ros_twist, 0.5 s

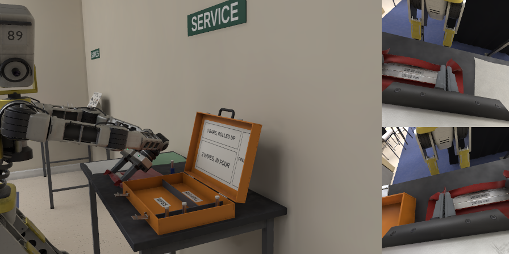R 402 -37 30, -77 0 -64, 0 100 0, 2. L 399 111 30, -77 -1 -64, 0 100 -1, 2. Base. Camera 64 -1391 450, 42 89 -16, 90 -43 -3

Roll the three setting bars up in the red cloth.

right_twist: {linear: {x: 0.017, y: -0.001, z: 0.001}, angular: {x: 0.00, y: -0.05, z: 0.00}}
right_gripper: {position: 0.005}
left_twist: {linear: {x: 0.019, y: 0.001, z: 0.002}, angular: {x: 0.01, y: -0.06, z: 0.00}}
left_gripper: {position: 0.005}
cmd_vel: {linear: {x: 0.000, y: 0.000}, angular: {z: 0.000}}
